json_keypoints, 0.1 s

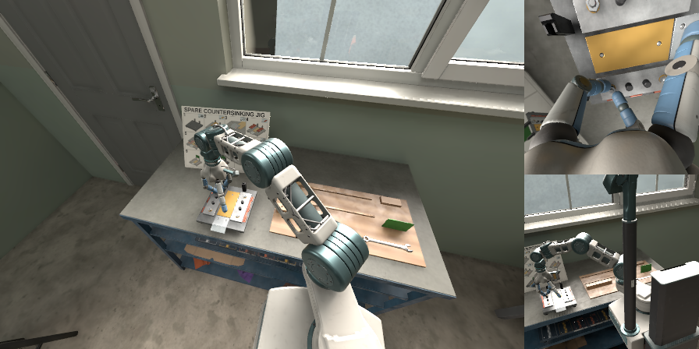R 476 488 58, -5 1 -100, -56 83 4, 11, tips 0 -15 158, 124 0 138, 0 15 158, -124 0 138. Base. Camera 17 182 728, 65 16 -74, 24 -97 0
{"arm": {"points": [482.1, 486.7, 178.2, 484.6, 475.6, 57.7, 467.4, 500.8, 58.9], "thumb": [0.0, -15.0, 157.5], "index": [124.0, 0.0, 138.2], "middle": [0.0, 14.6, 157.9], "ring": [-124.2, 0.0, 138.0]}, "base": [0.0, 0.0, 0.000]}

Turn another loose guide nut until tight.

{"arm": {"points": [482.4, 486.6, 178.1, 482.3, 479.3, 57.8, 470.3, 497.0, 58.7], "thumb": [0.0, -9.2, 154.6], "index": [123.0, 0.0, 139.2], "middle": [0.0, 6.3, 153.6], "ring": [-123.2, 0.0, 139.0]}}
